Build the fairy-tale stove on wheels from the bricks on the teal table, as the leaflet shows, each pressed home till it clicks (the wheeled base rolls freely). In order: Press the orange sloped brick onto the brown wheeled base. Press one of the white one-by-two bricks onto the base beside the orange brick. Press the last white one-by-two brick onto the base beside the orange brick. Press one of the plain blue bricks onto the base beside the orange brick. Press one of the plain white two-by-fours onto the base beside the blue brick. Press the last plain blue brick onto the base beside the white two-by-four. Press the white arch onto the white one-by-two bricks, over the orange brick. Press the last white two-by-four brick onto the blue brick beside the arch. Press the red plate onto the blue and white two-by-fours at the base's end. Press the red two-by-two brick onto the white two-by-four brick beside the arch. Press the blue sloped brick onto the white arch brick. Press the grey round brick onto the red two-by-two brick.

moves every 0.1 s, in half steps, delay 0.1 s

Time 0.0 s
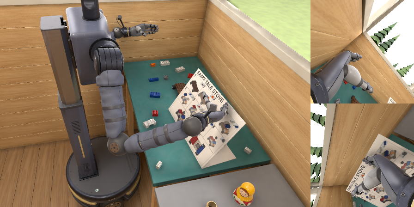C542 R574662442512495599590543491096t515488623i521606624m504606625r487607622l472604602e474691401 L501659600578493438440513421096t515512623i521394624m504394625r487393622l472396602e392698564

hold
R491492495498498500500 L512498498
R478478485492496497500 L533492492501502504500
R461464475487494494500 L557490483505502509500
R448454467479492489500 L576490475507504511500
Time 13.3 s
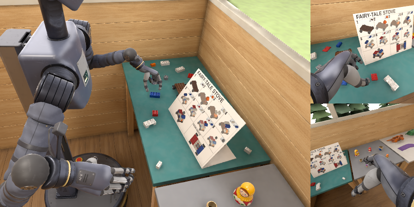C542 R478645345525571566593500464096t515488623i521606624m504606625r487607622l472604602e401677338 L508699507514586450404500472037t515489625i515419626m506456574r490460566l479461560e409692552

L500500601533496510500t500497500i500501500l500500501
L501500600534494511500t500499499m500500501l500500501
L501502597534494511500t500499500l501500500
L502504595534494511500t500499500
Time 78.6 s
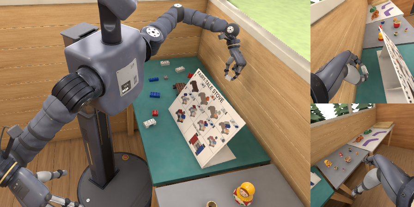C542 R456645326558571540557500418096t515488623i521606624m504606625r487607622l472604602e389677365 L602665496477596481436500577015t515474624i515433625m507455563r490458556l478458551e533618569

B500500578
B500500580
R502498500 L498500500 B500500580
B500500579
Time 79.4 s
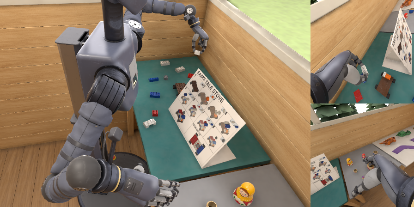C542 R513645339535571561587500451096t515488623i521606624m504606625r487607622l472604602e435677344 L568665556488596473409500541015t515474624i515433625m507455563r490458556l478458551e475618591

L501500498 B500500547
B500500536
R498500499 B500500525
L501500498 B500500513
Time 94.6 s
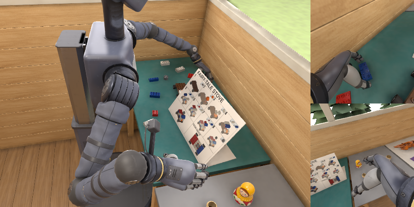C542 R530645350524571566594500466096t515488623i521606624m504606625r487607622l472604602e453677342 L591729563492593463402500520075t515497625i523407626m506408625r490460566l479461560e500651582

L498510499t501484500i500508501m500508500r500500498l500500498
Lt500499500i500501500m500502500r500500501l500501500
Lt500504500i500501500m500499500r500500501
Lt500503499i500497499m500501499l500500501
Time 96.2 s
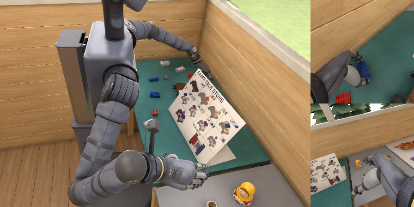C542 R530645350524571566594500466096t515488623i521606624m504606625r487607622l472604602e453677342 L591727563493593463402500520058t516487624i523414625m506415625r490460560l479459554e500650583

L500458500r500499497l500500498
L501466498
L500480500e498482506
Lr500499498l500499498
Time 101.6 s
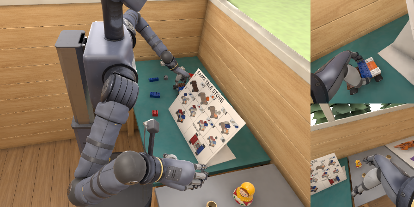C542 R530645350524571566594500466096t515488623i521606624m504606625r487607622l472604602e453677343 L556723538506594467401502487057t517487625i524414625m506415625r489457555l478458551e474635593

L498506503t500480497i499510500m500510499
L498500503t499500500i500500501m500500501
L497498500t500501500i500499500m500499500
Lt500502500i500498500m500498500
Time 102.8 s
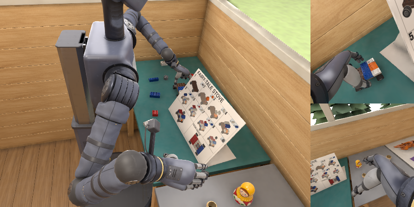C542 R530645350524571566594500466096t515488623i521606624m504606625r487607622l472604602e453677342 L553716538503599484401500485074t515498625i524409626m506409625r490460563l478461556e474634593

L457504483522498505500l500500502
L473510489522498505500e525516494
L489522494513498503500l500500501e528514494
L498532499l501500501e521514493
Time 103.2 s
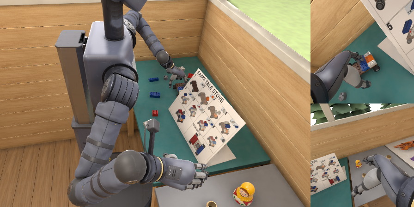C542 R530645350524571566594500466096t515488623i521606624m504606625r487607622l472604602e453677342 L545717536500600499401500483073t515497625i524409626m506410625r490460566l478460558e476636592

L499536502502500501500e511516496
L495546503e509522495
L495552506495500506500m500499500l500501501
L497554510493498509500i500503501
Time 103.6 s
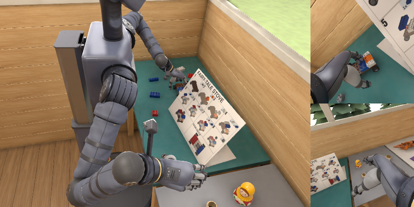C542 R529645349524571567594500466096t515488623i521606624m504606625r487607622l472604602e453677343 L546719535505600500401505484073t515497625i523406624m506411625r490459566l479460559e479638592

L497554510500498516500
L496550505509498520500i500508501m500495502
L493550505505498519500i500508501m500492503
L493542509496500517500i500509502m500491504
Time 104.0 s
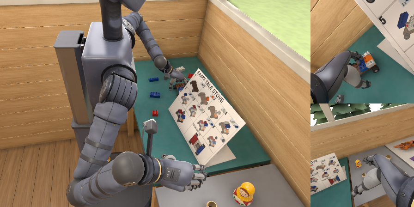C542 R529645349524571567594500466096t515488623i521606624m504606625r487607622l472604602e453677343 L547721535508600503402508483072t515497625i524405624m506415623r490460566l478461560e479640591

L491502511i499509502m501490504
L494460508495500519500i499510502m502489504
L500446503i498512501m502491502
L498450499i499502500m501497500
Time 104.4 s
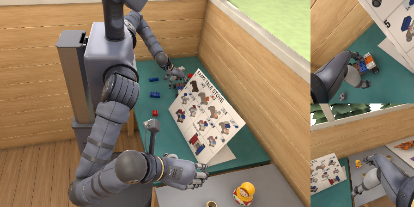C542 R531645350524571566594500466096t515488623i521606624m504606625r487607622l472604602e453677342 L546716536502600501402502483072t515497625i524413626m506406627r490460566l478461560e477637592

L497470498i500496499m500504499
L498484499i500494500m500505499
Li500496500m500504499
L503500502i500498500
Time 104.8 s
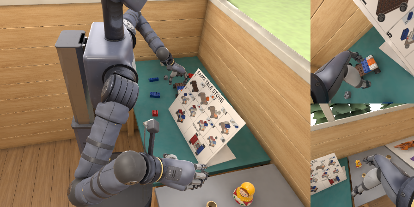C542 R530645350524571566594500466096t515488623i521606624m504606625r487607622l472604602e453677342 L545710536500600501401500483073t515497625i524410626m507409626r490460566l478461560e476634593

hold
hold
hold
L500500500
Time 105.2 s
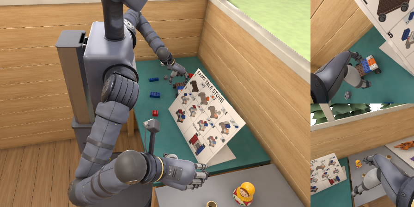C542 R530645350524571566594500466096t515488623i521606624m504606625r487607622l472604602e453677342 L546710536500600501401500483073t515497625i524410626m507409625r490460566l478461560e476634593

L503496512500498500500t500504500i500496500m500496500
L505490532500496500500
L508486557498494499500
L512484581496492499500
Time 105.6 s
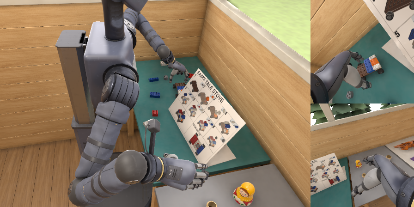C542 R530645350524571566594500466096t515488623i521606624m504606625r487607622l472604602e453677342 L546709540500600500402500481080t515500625i524406626m507406625r490460566l478461560e474632593

L515486597493488499500
L518490606494484498500
L518498609500480500500
L519502607507476503500
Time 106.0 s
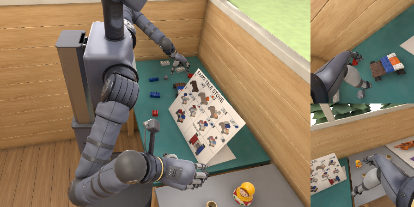C542 R530645350524571566594500466096t515488623i521606624m504606625r487607622l472604602e453677342 L550706561501600497404500472081t515501625i524406626m507406625r490460566l478461560e463624594

L520508600518476507500
L519512592525478510500
L518518586528480512500
L518524583532482515500
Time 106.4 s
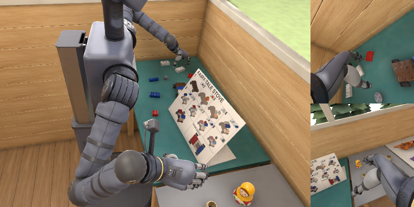C542 R530645350524571566594500466096t515488623i521606624m504606625r487607622l472604602e453677342 L554708582495599510410499456081t515501625i524406626m507406625r490460566l478461560e464625594

L516530579530486517500
L515534574524490514500
L513534561520492511500e539520496
L509532546513494506500
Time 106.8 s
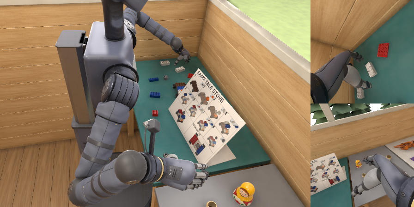C542 R530645350524571566594500466096t515488623i521606624m504606625r487607622l472604602e453677342 L557715601481594528415499447081t515501625i524406626m507406625r490460566l478461560e475632593

L506526531507498503500
L501522518
L501512508
hold
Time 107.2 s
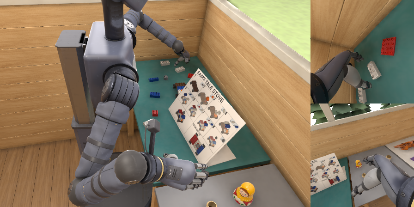C542 R530645350524571566594500466096t515488623i521606624m504606625r487607622l472604602e453677342 L557720606479593531416499446081t515501625i524406626m507406625r490460566l478461560e478633593

L500500500
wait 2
L500512500
L502524501501500498500
L503536500
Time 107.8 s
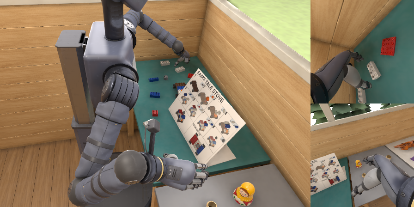C542 R530645350524571566594500466096t515488623i521606624m504606625r487607622l472604602e453677342 L558721606479593531416500446081t515501625i524406626m507406625r490460566l478461560e478634593

L501540498t500498500i500502500m500502500
L501536498t500494501m500504500l500500499
L500528500t500498500m500503500
L500516500t500498500i500503500m500503500
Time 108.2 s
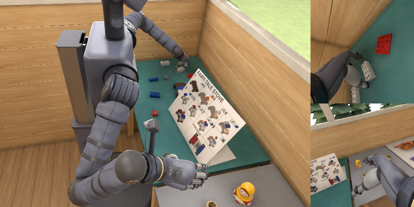C542 R530645350524571566594500466096t515488623i521606624m504606625r487607622l472604602e453677342 L558728606480593532416500446077t515499625i524407626m507407625r490460566l478461560e481638592

L500508500l501500500
Lt500499500i500501500m500502500
L500502500t500486500i500506500m500508499r500500498l501499499
Lt500498500i500504500m500504500r500501500l500500501
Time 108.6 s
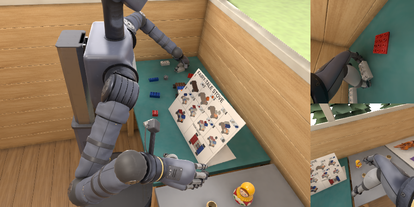C542 R530645350524571566594500466096t515488623i521606624m504606625r487607622l472604602e453677342 L558731606480593532416500446072t515497625i524410626m507410625r490460566l479461559e482639591

Lt500499499m500505500r500500501l500500501
Lt500505499i500504499m500500501r500500501l500500501
Lm500499500
Li500505500
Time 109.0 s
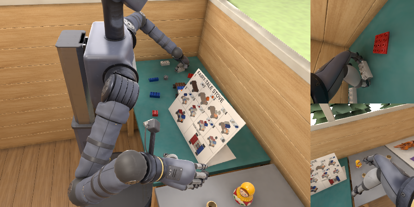C542 R530645350524571566594500466096t515488623i521606624m504606625r487607622l472604602e453677342 L558731606480593532416500446064t515494624i523416625m507415626r490460566l479461560e482639591

Li500506500
hold
Lt500492500i500502500m500503500
Lt501476499i499507500m499510499r500500498l500500498
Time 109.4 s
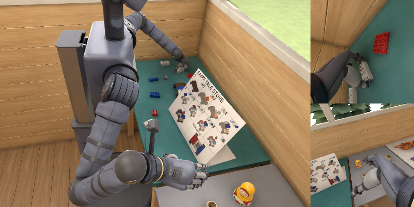C542 R530645350524571566594500466096t515488623i521606624m504606625r487607622l472604602e453677342 L558731606480593532416500446065t515497624i524420625m507414625r490460566l479461560e482639591

Lt502463495i499514498m499516497r500500497
L500498500t503462493i498520497m499516496r500500497l501500497
L500490500t503462492i498524496m500518496r500500497
L500480500r500500497l501499497
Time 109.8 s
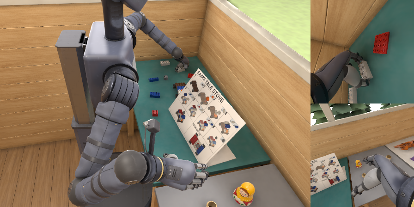C542 R530645350524571566594500466096t515488623i521606624m504606625r487607622l472604602e453677342 L558731606480593532416500446058t514491625i524418625m506418625r490460564l479461558e482639591

L497466500r500500497
L498456499t504461491r500500497l500500498
L500456500r500499497l500500498
L500466500
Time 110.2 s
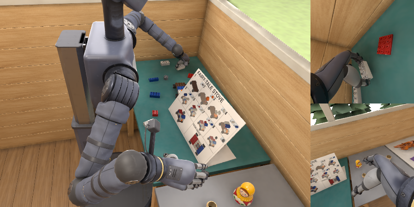C542 R530645350524571566594500466096t515488623i521606624m504606625r487607622l472604602e453677342 L558723606480593532416501446057t515491625i524419626m506418625r490460560l479460554e479635592

L500482500r500499498l500499498
L500494500
Lr500499498l500499498
hold
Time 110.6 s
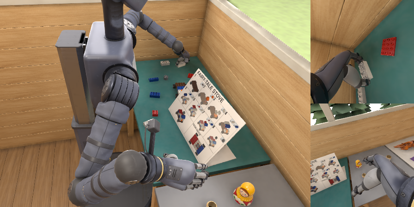C542 R530645350524571566594500466096t515488623i521606624m504606625r487607622l472604602e453677342 L558720606480593532416500446057t515491625i524419626m506418625r490458557l478459552e478634593

L500498497
L499490482500502500500r499499499l500499500
L500480462500504500500
L499472438500510500500
L495470419500514500500
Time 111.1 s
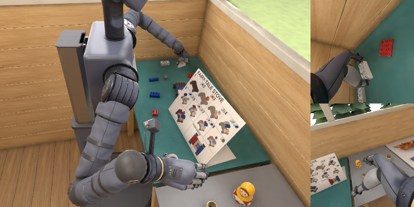C542 R530645350524571566594500466096t515488623i521606624m504606625r487607622l472604602e453677342 L558718602480593532415500447057t515491625i524419626m506418625r490458556l478458551e477634593

L494470408500520500500
L493474403500526500500
L492480401500530500500
L493486400500532500500e511500499
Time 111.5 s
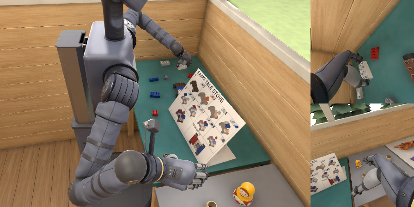C542 R530645350524571566594500466096t515488623i521606624m504606625r487607622l472604602e453677342 L557711583486593535408501460057t515491625i524419626m506418625r490457556l478458551e476633593

L494490398500530500500
L496496399499526502500
L494506408497520500500
L496510422498512499500
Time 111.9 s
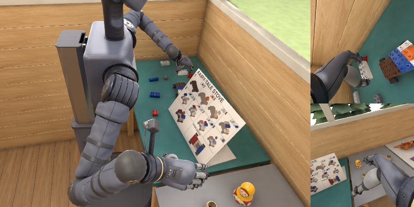C542 R530645350524571566594500466096t515488623i521606624m504606625r487607622l472604602e453677342 L556709562493593537402501481057t515491625i524419626m506418625r490457556l478458551e480635592

L497516439500508500500
L498520455
L499520476499502502500
L499516492
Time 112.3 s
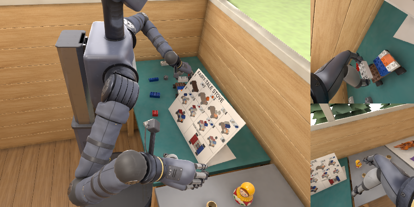C542 R530645350524571566594500466096t515488623i521606624m504606625r487607622l472604602e453677342 L555712548496593537401501488057t515491625i524419626m506418625r490457556l478458551e487641590

L500512500
L499510502
L500506503
L502504501
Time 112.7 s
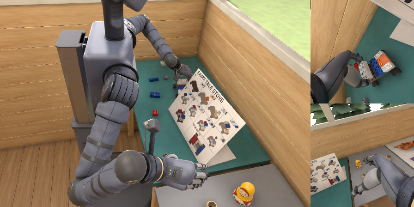C542 R530645350524571566594500466096t515488623i521606624m504606625r487607622l472604602e453677342 L555715547496593537401501488057t515491625i524419626m506418625r490457556l478458551e488642589

hold
hold
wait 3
L497506500498500499500
L494514501
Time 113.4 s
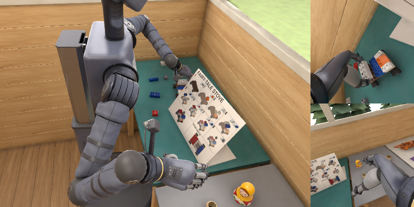C542 R530645350524571566594500466096t515488623i521606624m504606625r487607622l472604602e453677342 L555716547496593536401501488057t515491625i524419626m506418625r490457556l478458551e488642589

L496520502498500499500
L500522500e508504496
L500518497
L501510496
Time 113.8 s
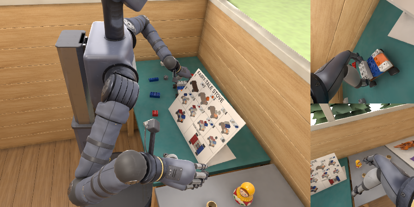C542 R530645350524571566594500466096t515488623i521606624m504606625r487607622l472604602e453677342 L554719547497593536401501488057t515491625i524419626m506418625r490457556l478458551e488643589

L500508497
L500506497
L501506498
L501504498
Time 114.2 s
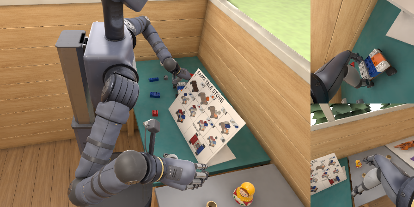C542 R530645350524571566594500466096t515488623i521606624m504606625r487607622l472604602e453677342 L555721547497593536401501488057t515491625i524419626m506418625r490457556l478458551e489644588

L498504499500498500500
L496502499500496500500
L497502500500500500500t505462491i498523495r500499500
L500502500500506500500
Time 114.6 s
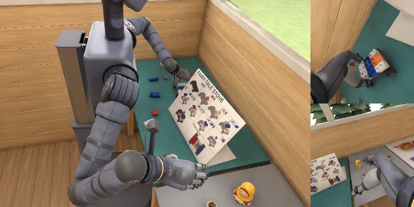C542 R530645350524571566594500466096t515488623i521606624m504606625r487607622l472604602e453677342 L555722546497593536401501487057t514491625i524419626m506418625r490457556l478458551e489645588

L502502501500502500500
L504502501500496500500
L504502501500500500500
L502502501500504500500
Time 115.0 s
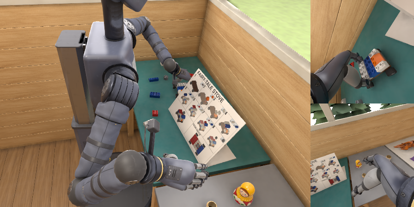C542 R530645350524571566594500466096t515488623i521606624m504606625r487607622l472604602e453677342 L555722546497593536401501487057t515492624i523420625m506419625r490457556l478458551e490645588

L499504502t504460491m499515497
L499508502500498500500
L499512502
L499516502
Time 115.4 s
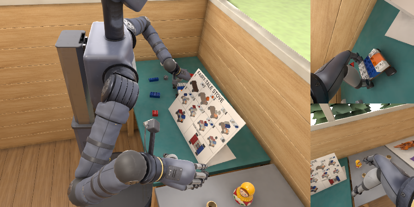C542 R530645350524571566594500466096t515488623i521606624m504606625r487607622l472604602e453677342 L555722546497593536401501488057t515492624i523420625m506419625r490457556l478458551e490645588

L499516502
hold
hold
hold
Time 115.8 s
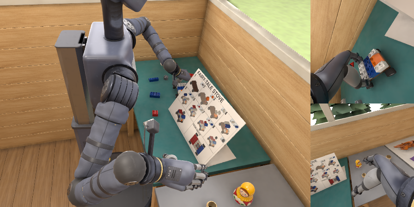C542 R530645350524571566594500466096t515488623i521606624m504606625r487607622l472604602e453677342 L555722546497593536401502488057t514492624i523420625m505419625r490457556l478458551e490645588

L498506503t504469496i499516498m500511498
L498500503t501490500i500506500m500504500
L499500504t500501500i500499500m500499500
L499498502t500502500i500498500m500498500
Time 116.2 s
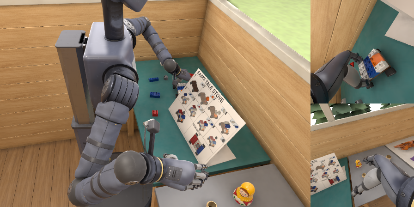C542 R530645350524571566594500466096t515488623i521606624m504606625r487607622l472604602e453677342 L555722546497593536401501488058t514492624i523419625m505419625r490457556l478458551e489645588

Lt500503500i500497500m500497500
L500494500498500499500t500504500i500497500m500496500
L500484503491500498500t500505500i500492500m500492500r500502503l501502503
L499474504481500498500t500503500i500494500m501494500r500501503l500501503
